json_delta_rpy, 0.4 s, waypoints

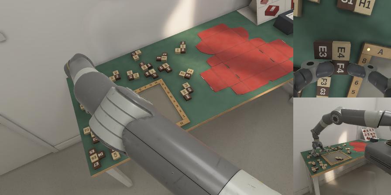R 705 365 43, 1 -2 -100, 33 -94 2, 21, tips 0 -26 159, 30 115 165, 0 19 160, -30 115 165. Base. Camera 199 199 775, 56 -4 -83, -25 -96 -12

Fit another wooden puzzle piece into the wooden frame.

{"arm": {"position": {"x": -14.2, "y": -46.7, "z": 23.0}, "rotation": {"roll": -0.4, "pitch": -0.2, "yaw": 15.5}, "grip": 0.04, "thumb": {"thumb_x": 0.0, "thumb_y": 7.9, "thumb_z": -3.4}, "index": {"index_x": 0.0, "index_y": -11.7, "index_z": 7.5}, "middle": {"middle_x": 0.0, "middle_y": -11.9, "middle_z": -6.2}, "ring": {"ring_x": 0.0, "ring_y": -11.7, "ring_z": 7.5}}}
